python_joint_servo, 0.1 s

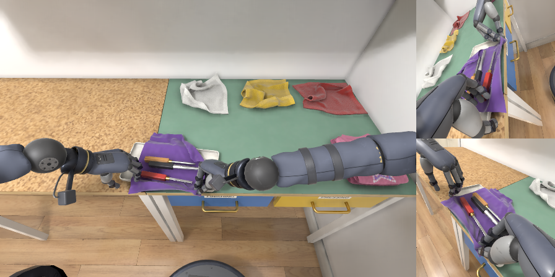R joints 77 31 -113 120 -152 35 -86, 370 54 846, -27 38 -88, 83 56 -1, 0, tips 14 40 125, 21 50 125, 4 48 126, -13 47 122, -28 49 109. L joints 86 85 -117 126 81 -30 -19, 372 271 853, 1 2 -100, -54 84 1, 41, tips 15 -19 125, 21 -74 125, 4 -75 126, -13 -74 121, -28 -77 109. Torso joints 697. Base. Head 5 52. Camera 125 6 1401, 61 5 -79, 9 -100 0
right.servo_j([1.339, 0.545, -1.973, 2.090, -2.656, 0.617, -1.504])
right.gripper.move(0.000)
right.move_thumb(0.014, 0.040, 0.125)
right.move_index(0.021, 0.050, 0.125)
right.move_middle(0.004, 0.048, 0.126)
right.move_ring(-0.013, 0.047, 0.122)
right.move_little(-0.028, 0.049, 0.109)
left.servo_j([1.496, 1.478, -2.042, 2.204, 1.419, -0.521, -0.337])
left.gripper.move(0.041)
left.move_thumb(0.015, -0.019, 0.125)
left.move_index(0.021, -0.074, 0.125)
left.move_middle(0.004, -0.075, 0.126)
left.move_ring(-0.013, -0.074, 0.121)
left.move_little(-0.028, -0.077, 0.109)
torso.move(0.697)
base.move(0.000, 0.000, 0.000)
head.move(0.086, 0.906)

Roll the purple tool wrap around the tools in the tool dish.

right.servo_j([1.352, 0.542, -1.979, 2.067, -2.635, 0.594, -1.518])
right.move_thumb(0.017, 0.063, 0.116)
right.move_index(0.019, 0.038, 0.121)
right.move_middle(0.005, 0.041, 0.122)
right.move_ring(-0.013, 0.048, 0.122)
left.servo_j([1.499, 1.461, -2.034, 2.183, 1.441, -0.524, -0.350])
left.move_index(0.021, -0.075, 0.125)
base.move(-0.007, 0.000, -0.003)
